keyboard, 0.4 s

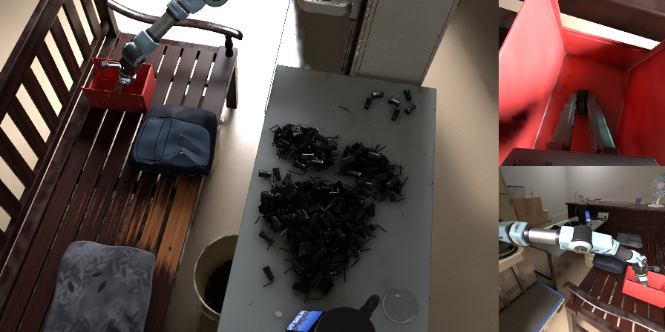R -519 1672 1277, -46 89 -3, -3 1 100, 19. Camera 2080, 0 87 49, 100 0 0

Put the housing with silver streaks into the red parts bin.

> f7 x6
